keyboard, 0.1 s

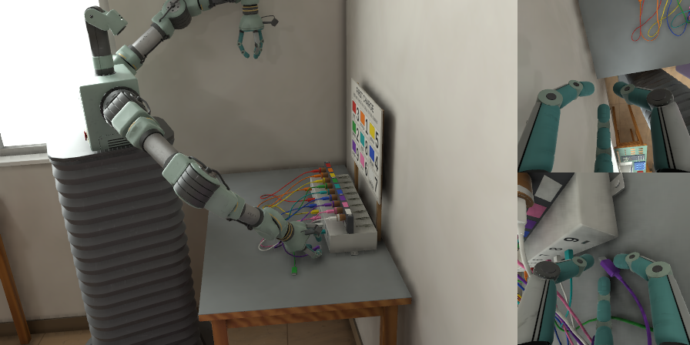R 118 877 1442, 59 64 50, -49 77 -41, 30, tips 0 -23 147, 20 12 146, -20 12 146. L -46 375 2042, 0 100 0, 37 0 -93, 30, tips 0 23 147, 20 -11 147, -20 -11 147. Camera 902, -3 39 92, 100 7 0

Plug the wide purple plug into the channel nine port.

-
